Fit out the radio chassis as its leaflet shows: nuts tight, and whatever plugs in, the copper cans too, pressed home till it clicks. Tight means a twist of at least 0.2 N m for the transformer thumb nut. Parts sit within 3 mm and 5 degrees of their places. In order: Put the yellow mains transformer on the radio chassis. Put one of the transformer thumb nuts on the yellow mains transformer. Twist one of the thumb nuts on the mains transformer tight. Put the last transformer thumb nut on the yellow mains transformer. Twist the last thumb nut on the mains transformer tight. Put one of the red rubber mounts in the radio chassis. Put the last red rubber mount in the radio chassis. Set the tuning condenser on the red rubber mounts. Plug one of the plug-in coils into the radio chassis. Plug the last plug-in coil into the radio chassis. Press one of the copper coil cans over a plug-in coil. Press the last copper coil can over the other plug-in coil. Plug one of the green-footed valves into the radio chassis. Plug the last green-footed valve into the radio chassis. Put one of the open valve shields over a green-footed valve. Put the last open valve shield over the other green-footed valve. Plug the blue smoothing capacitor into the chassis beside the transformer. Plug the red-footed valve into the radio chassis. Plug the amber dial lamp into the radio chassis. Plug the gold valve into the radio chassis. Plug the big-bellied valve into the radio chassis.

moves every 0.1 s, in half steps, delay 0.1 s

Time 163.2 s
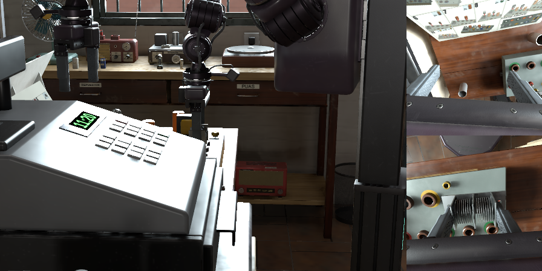C515 R495603638501600500492500400062e508497704 L432562597500600500532500595110e492476552

R502518492
R503502501500500500500
hold
R503498501
hold
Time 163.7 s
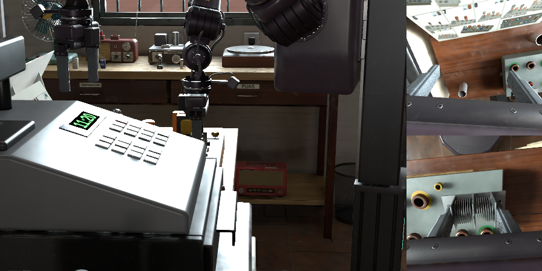C515 R494606637500600500494500400062e507500700 L432562597500600500533500595110e492476552

hold
R504498503
hold
hold
hold
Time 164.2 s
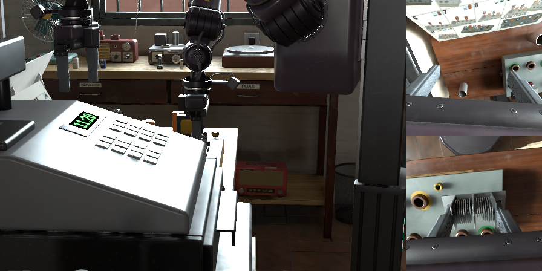C515 R495606637500600500494500400062e507500700 L432562597500600500532500595110e492476552

hold
R501500502
R498504501
R496506502
R495504503
R495504503
R495506503
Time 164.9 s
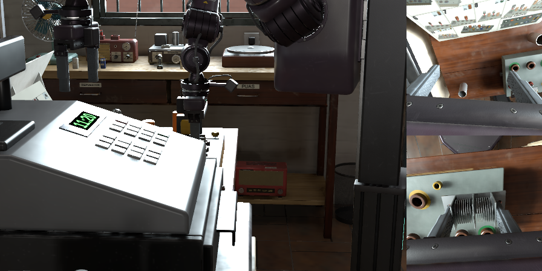C515 R493608637500600500494500400062e506501700 L432562597500600500532500595110e492476552

R495506503
R495506503e500498496
R495506503
R496504500
R498506501
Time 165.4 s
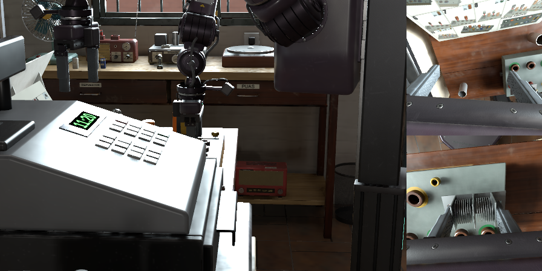C515 R491610637500600500494500400062e506501699 L432562597500600500532500595110e492476552

R501508502
R501508502
R503508501
R503508501
R503510501
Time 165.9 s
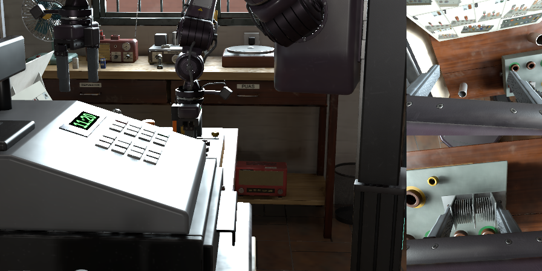C515 R490612637500600500494500400062e505503698 L432562597500600500532500595110e492476552

R503510501
R504510503
R504506503
hold
hold
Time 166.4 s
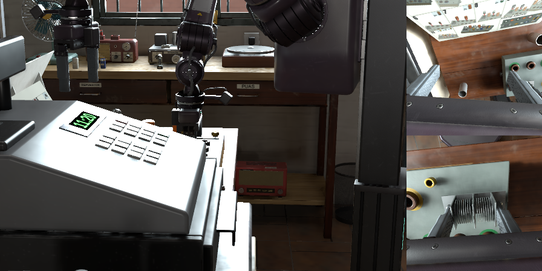C515 R490615637500600500494500400062e505505698 L432562597500600500532500595110e492476552

hold
R501498502500500500500
hold
hold
hold
R503498501
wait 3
R503498501500500500515
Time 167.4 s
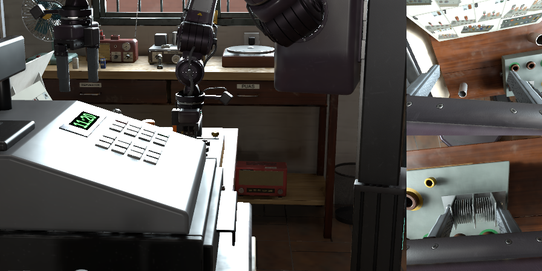C515 R490615637500600501494501400062e505505697 L432562597500600500533500595110e492476552

R503498501500500500511
hold
hold
hold
hold
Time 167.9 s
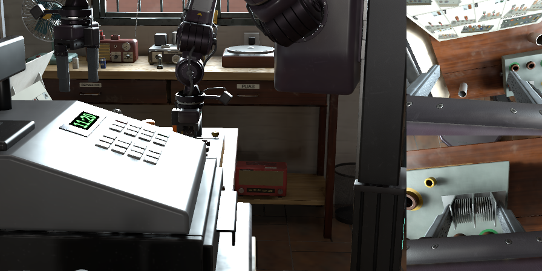C515 R490615637500600501494501400074e505505697 L432562597500600500533500595110e492476552

R504496503 L502500499
R504482503 L500508487
R501466502 L494520472
R501454502 L490530457
R503448501 L488538454
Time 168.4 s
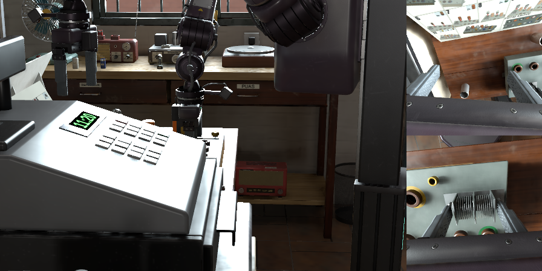C515 R490611637500600500494500400073e506502698 L431565594500600500533500595110e492477550

R504448500 L491542462
R503456501 L494538476
R504476503 L500522491
hold
hold
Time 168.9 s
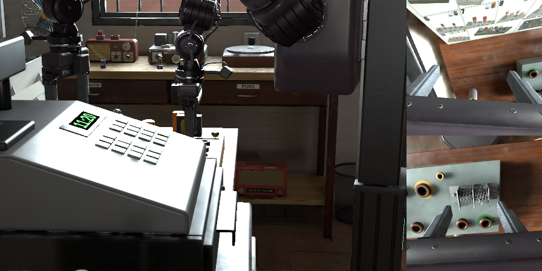C515 R490600637500600501494501400073e508496701 L428575585500600500533500595110e490482546

hold
hold
hold
L503498501 B501496504
B503484514
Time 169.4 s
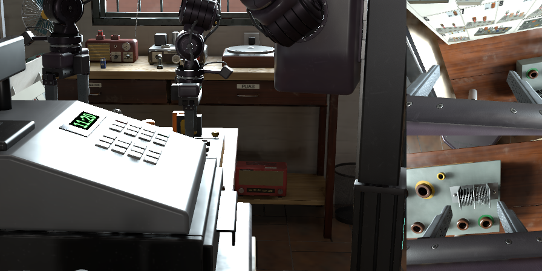C515 R490600637500600501494501400073e508496701 L429575585500600500533500595110e490482546

B505469527
B507456538
B509448544
B511445547
B510447546
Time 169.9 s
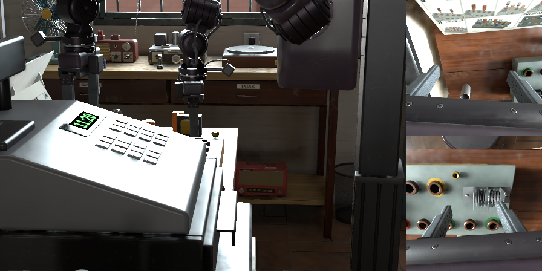C515 R492600646500600501505501400073e503496712 L437575587500600500522500598110e502482556

B509454541
B507465532
B504479519
hold
hold
